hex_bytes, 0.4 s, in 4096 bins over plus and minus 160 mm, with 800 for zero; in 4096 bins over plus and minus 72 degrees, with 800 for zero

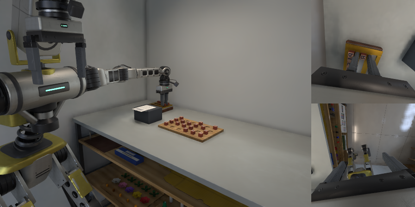R -215 60 490, 0 100 0, -45 0 -89, 110. L 56 347 1347, 0 100 0, -68 0 -74, 25. Base. Camera 396, 0 25 97, 100 0 0

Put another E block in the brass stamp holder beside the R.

8008008008008008000007F67FA74C800800800C67800800800
